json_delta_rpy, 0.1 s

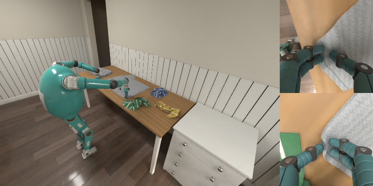R 571 -258 816, 1 0 -100, 71 70 0, 9, tips 0 -14 144, 12 12 144, -12 12 144. L 470 244 816, 1 -1 -100, 98 -21 1, 10, tips 0 14 144, 12 -13 145, -12 -13 145. Base. Camera -240 -1249 1666, 63 58 -52, 70 -71 5

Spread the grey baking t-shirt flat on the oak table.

{"right": {"position": {"x": 0.1, "y": -0.8, "z": 1.4}, "grip": 0.19, "thumb": {"thumb_x": 0.0, "thumb_y": -1.8, "thumb_z": 1.5}, "index": {"index_x": 0.0, "index_y": 1.6, "index_z": 0.2}, "middle": {"middle_x": 0.0, "middle_y": 2.4, "middle_z": 1.3}}, "left": {"position": {"x": -0.7, "y": -0.3, "z": 0.5}, "grip": 0.19, "thumb": {"thumb_x": 0.0, "thumb_y": 2.7, "thumb_z": 0.5}, "index": {"index_x": 0.0, "index_y": -2.0, "index_z": 0.4}, "middle": {"middle_x": 0.0, "middle_y": -2.3, "middle_z": 0.4}}}
